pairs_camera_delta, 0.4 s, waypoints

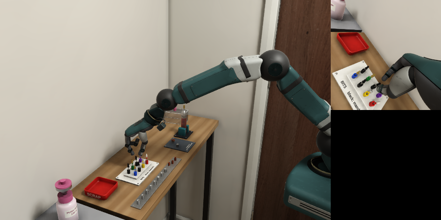R -107 155 1159, 0 92 39, -99 -5 13, 5, tips 15 32 124, 16 61 125, 7 43 73. Camera 661, 0 -92 -39

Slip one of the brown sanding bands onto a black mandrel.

position x=+124 y=-2 z=+5 rotation rx=+0.0 ry=+1.9 rz=+0.5 grip=+3 thumb thumb_x=+0 thumb_y=-2 thumb_z=+0 index index_x=+0 index_y=+2 index_z=+0 middle middle_x=+0 middle_y=+1 middle_z=+1
